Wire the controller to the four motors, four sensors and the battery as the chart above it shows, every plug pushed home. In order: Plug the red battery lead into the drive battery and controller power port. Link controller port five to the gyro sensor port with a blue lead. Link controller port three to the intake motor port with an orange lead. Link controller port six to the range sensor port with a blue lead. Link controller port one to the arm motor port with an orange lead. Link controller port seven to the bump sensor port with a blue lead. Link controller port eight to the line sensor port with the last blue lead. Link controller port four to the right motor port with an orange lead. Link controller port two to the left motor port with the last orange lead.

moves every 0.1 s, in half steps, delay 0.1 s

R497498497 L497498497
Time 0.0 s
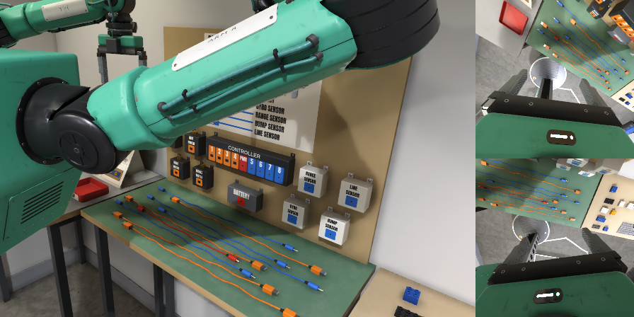C520 R514536438500600500596500474110e532497347 L419545497500600499596500473110e329511507

R497492497 L497494497
R497480497e500480503 L497480497e503484500
R497464497e500462503 L496464499e501466501
R497450497e500450503 L496450499e503454500
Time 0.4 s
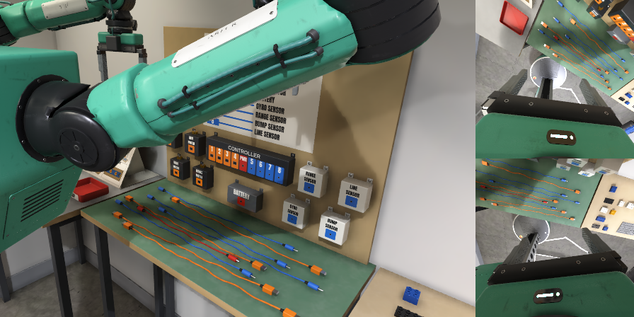C520 R515532438499600500596501474110e532493347 L419541497500600499596500473110e329507507

R496442499e499448504 L497444497e504452498
R496446499e499450504 L499446499e504454498
R497452497e499454504 L499454499e503458500
R497458497e500458503 L497460497e501462501
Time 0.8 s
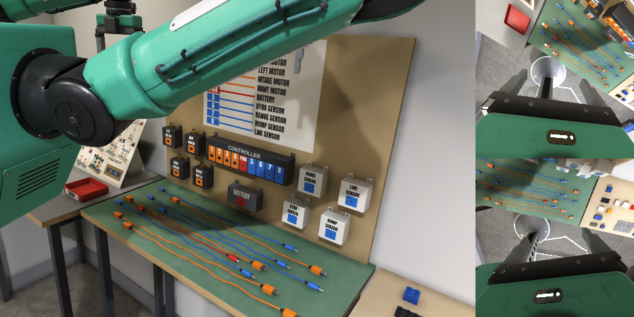C520 R514521438499600500596501474110e531483347 L419530497500600499596500474110e329497506

R499460499e502458504 L497460497e501462501
R497468497e504462504 L496468499e500464503
L496484499
hold
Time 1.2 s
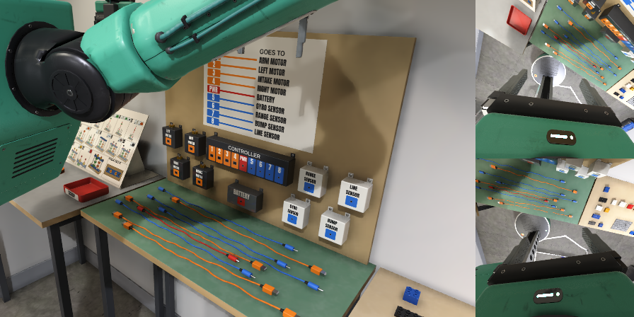C520 R514515438500600500596500474110e532476347 L419524497500600499596500473110e329490507

hold
R497496500
hold
B500500499
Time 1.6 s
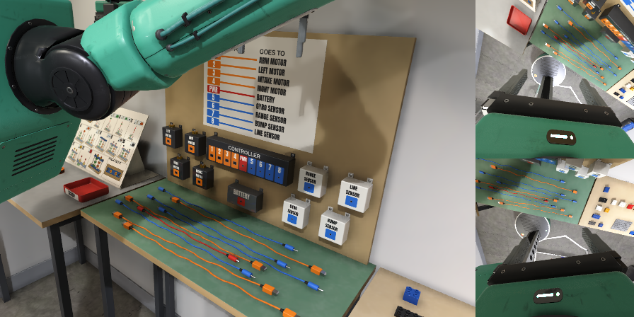C520 R514516438499600500596501474110e532476347 L419524497500600499596500473110e329490507

B501497491
B502491477
B503484460
B503478446
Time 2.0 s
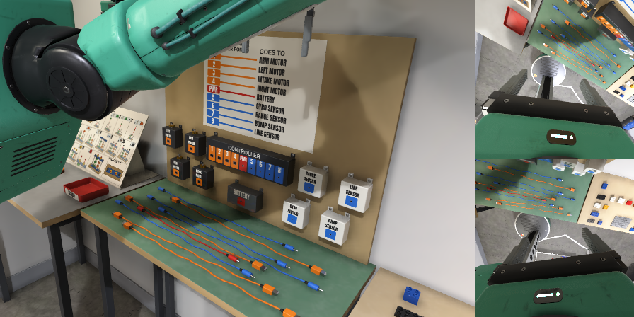C520 R520515430500600500595500468110e533477338 L428524494500600499595500467110e341490509

B503474436
B504472431
B504473430
B504475433
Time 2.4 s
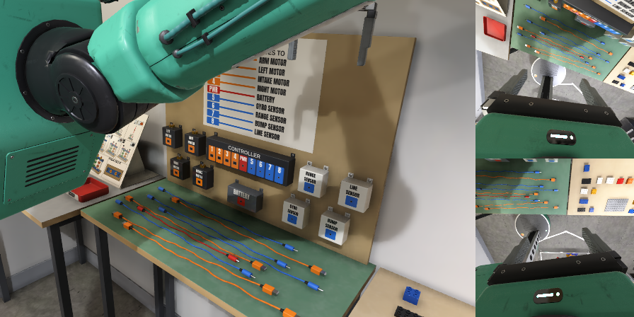C520 R541516399499600500587501450110e534477307 L463524480499600499586500450110e378490513

B503478443
B503482455
B502489471
hold
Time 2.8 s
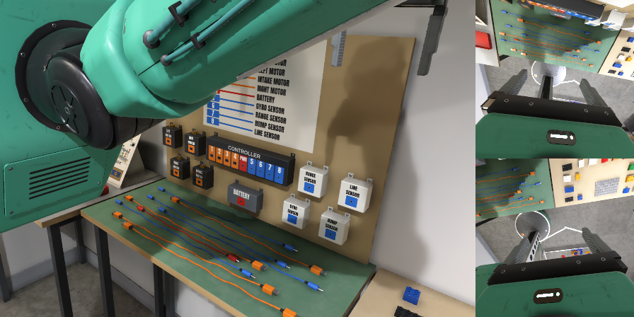C520 R549516376499600501579501439110e530476287 L484524467499600500579501439110e403490512

R492496504
hold
hold
hold
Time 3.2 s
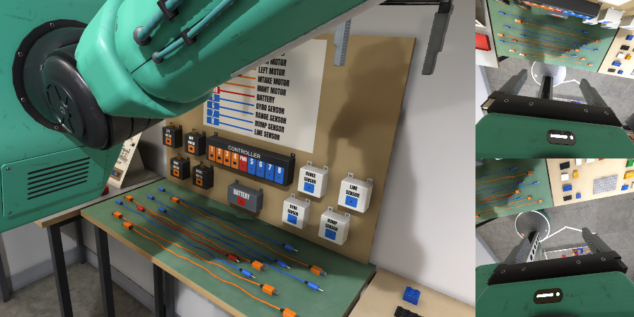C520 R548515377500600500579500438110e530476286 L483524468500600499579500438110e404490512

hold
hold
hold
hold
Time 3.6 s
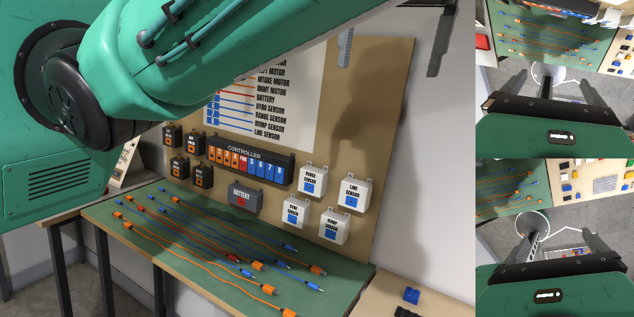C520 R549516376499600500579501438110e530476286 L484524467499600499579500438110e404490511

hold
R498500499 L496502501
R499512502506500496500 L488514510503500497500e483494505
R502526505514500490500 L478532526508498496500e460488511
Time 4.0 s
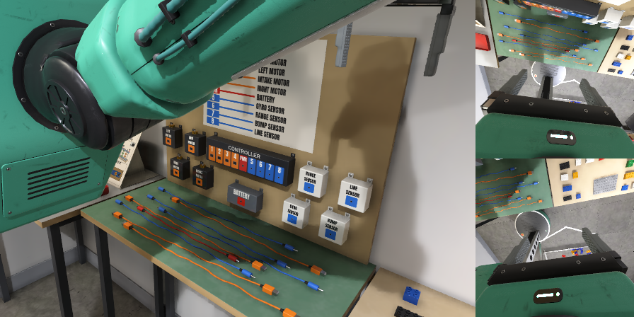C520 R549517377501600502579501438110e530478286 L483526469500600500579500438110e403490512

R501542509521500484500 L464550542511496493500e444500520
R502552513525500479500 L454564551512496490500
R504556518527500478500e505578468 L451570559514498490500
R503556520526500480500e483542464 L452572561514498490500
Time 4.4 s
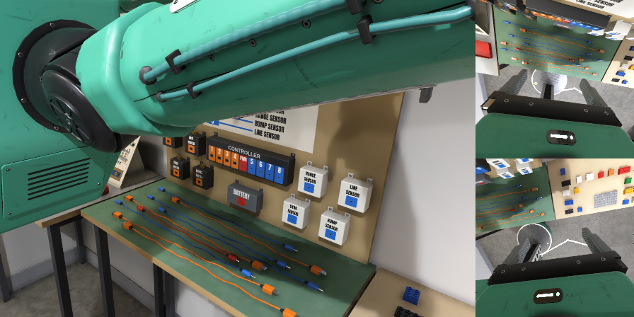C520 R551527380514597518579500438110e533494279 L475538479506599509580501440110e390493517

R504556518526502480500e465510462 L453572560516496491500
R503558522527502478500 L452572557516496491500
R502562530529500479500 L452570557514496490500
R500566542526500480500 L452570557514496490500e433554516
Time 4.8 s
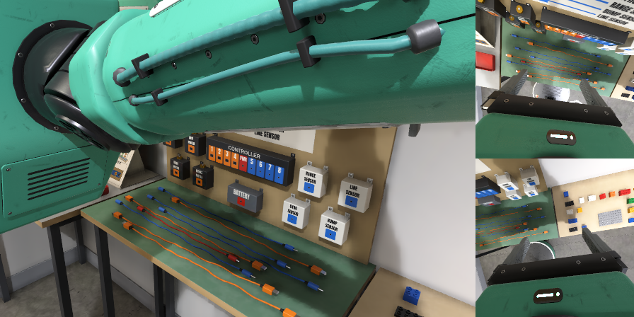C520 R552540385529589536578500438110e525495272 L466554491513597520582501442110e375501522

R496570554520502486500 L454570558514496490500
R492574563512504491500 L456568556514496490500
R491574567506506496500 L460562552513496492500
R490572569503506497500 L460558545513498494500
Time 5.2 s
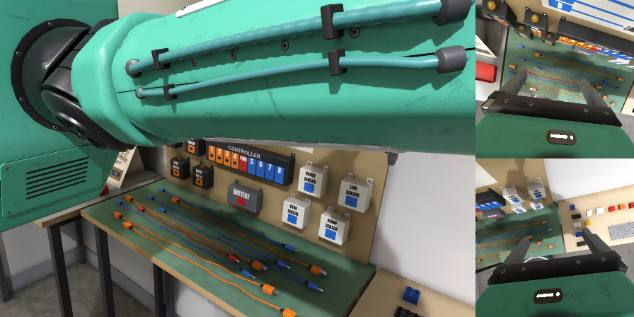C520 R551556398536582544577500436110e537506280 L458568503519594529583501445110e362511524

R489570571501506498500 L462554541511498493500
R488568570500506500500 L464548540511498493500
R487566572500506500500 L465546538511496493500
R486566574501506498500e529622602 L467546539511496493500
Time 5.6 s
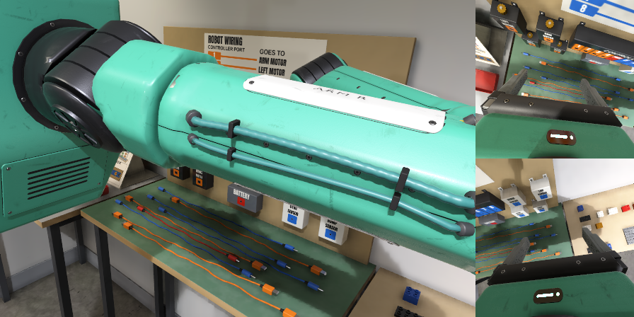C520 R550571413538582543574501433110e550536299 L451579512523590537584501446110e352517523

R486566576501506498500e518612598 L467546539511498493500
R486564574 L467544537511498493500
R486566574500504500500 L468544535509498493500
R487564572500506500500 L468546535509498493500
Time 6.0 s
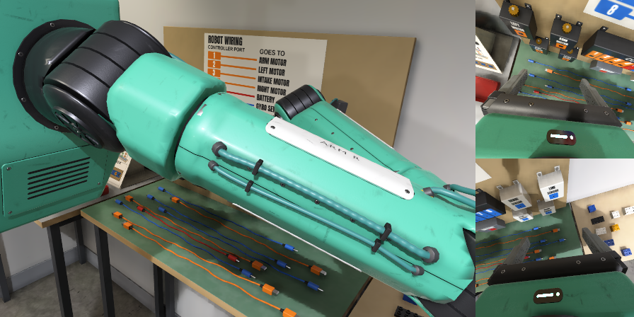C520 R548585429540582541572500430110e553557318 L445589520526586544585500448110e343523522

R487558565500506500500 L469542533508498495500
R490550556 L473534528508498496500
R493538542500502500500 L480524520508498496500
R494526528 L486516514
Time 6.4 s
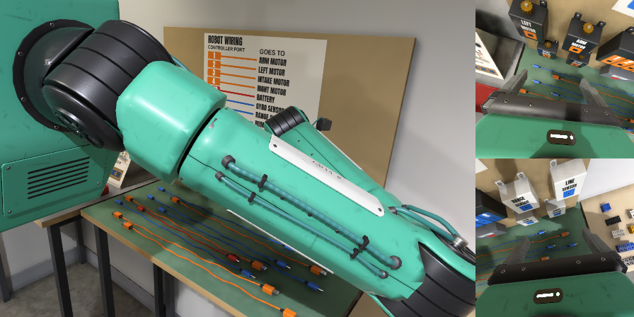C520 R546596441541582539570500428110e551568332 L440597527529583549586500449110e336527520

R495512513503502499500 L494508504
hold
R499498497500500500500 L499498497
hold
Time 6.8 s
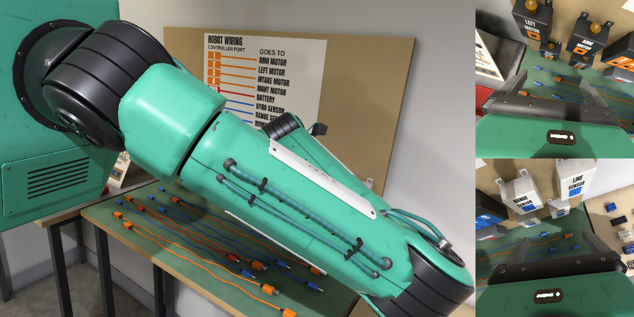C520 R546598443542582540569500428110e550569334 L439598528529582549586500449110e335527520

hold
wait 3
R499496496 L499496497
hold
hold
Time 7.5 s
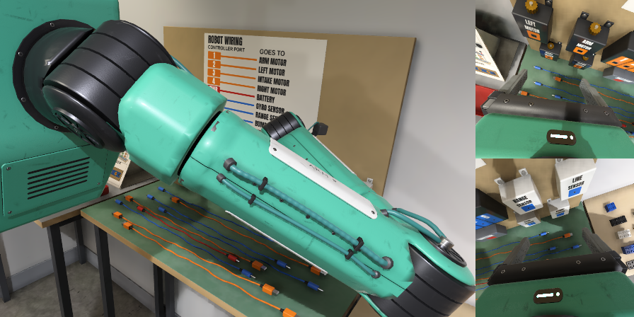C520 R546598443541582539569500428110e550569334 L439598528529582549586500449110e335527520

hold
R492506497500508500490
R485512495500518500473
R477520494500528500500
R473526492501534498481
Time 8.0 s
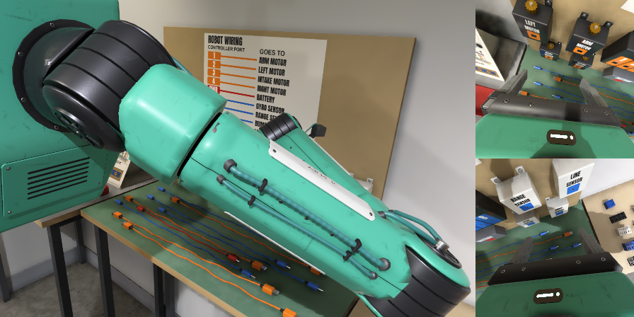C520 R544600442545582536563500422083e549573337 L439598528529582549586500449110e335527520

R469530491501536498500e481534540
R470530489500536500483e489520543
R471526492500536500500e494510547
R469528491500538500482e493510549
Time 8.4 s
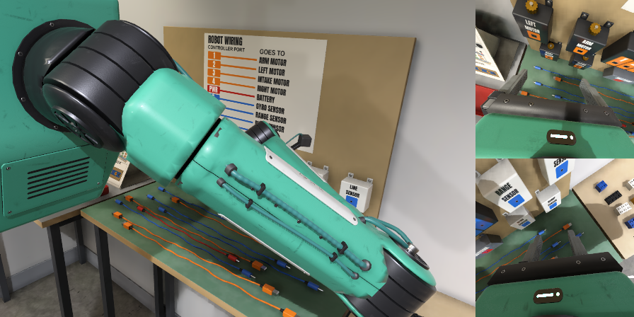C520 R538606441553582523540500409047e546578346 L439598528529582549586500449110e335527520

R470530494500538500500e491510550
R470532494500536500497e489512549
R470532495500536500500e486512550
R468534499500536500500e487508553
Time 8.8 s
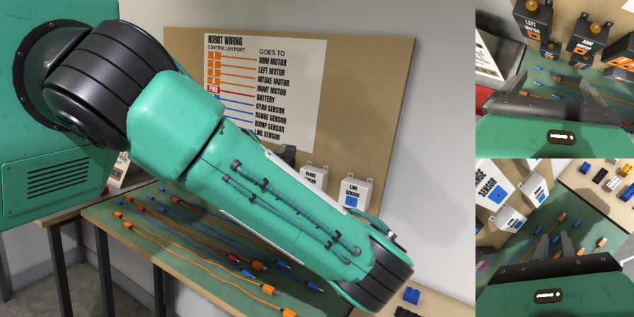C520 R532613440557582508514500401026e544580356 L439598528529582549586500449110e335528520

R468536501500536500500e498488559
R469536504499536502500e512462568
R471536504499538502500e513456571
R471536504500538500500e505464570
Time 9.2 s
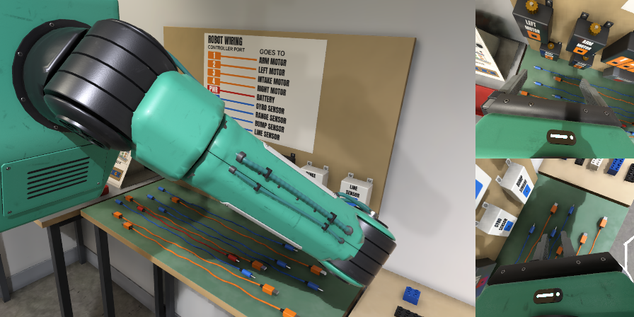C520 R525621441557582493488500401026e545575369 L439598528529582549586500449110e335527520

R471536502500538500500e495476562
R473532503502536501500e488488551
R475532504502536501500e484496543
R478536503499536502500e482502538
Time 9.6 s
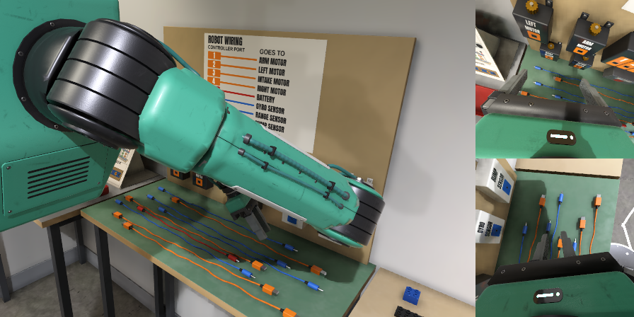C520 R519628442554581478461500408026e543572380 L439598528529582549586500449110e335527520

R483548500499532502500e484500533
R486560497502526501500e487496529
R494552494502520501500e493490525
R500536494500514500500e500488519
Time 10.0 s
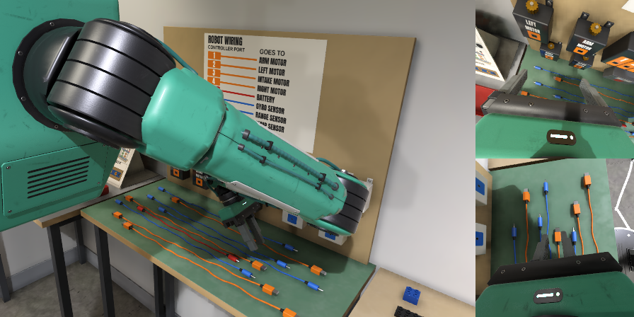C520 R516639443548581467442500418026e541571386 L439598528529582549586500449110e335527520

R503516497500508500500e500492511
Re501496504
hold
hold
